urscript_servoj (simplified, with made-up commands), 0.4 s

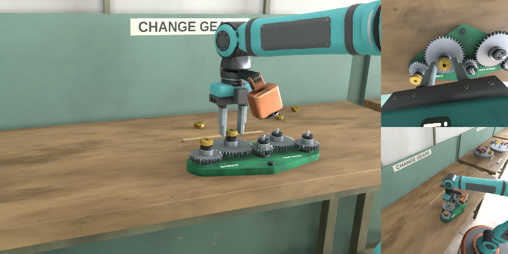R joints -7 -17 116 0 81 -168, 478 50 80, 0 0 -100, -9 -100 0, 41. Base. Camera -344 660 408, 82 -49 -30, -51 -86 2
servoj([-0.1185, -0.2960, 2.0177, 0.0016, 1.4189, -2.9325])
rq_move(161)
set_base([0.000, 0.000, 0.0000])

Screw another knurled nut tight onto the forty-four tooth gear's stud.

servoj([-0.1178, -0.2949, 2.0178, 0.0016, 1.4187, -2.5423])
rq_move(254)
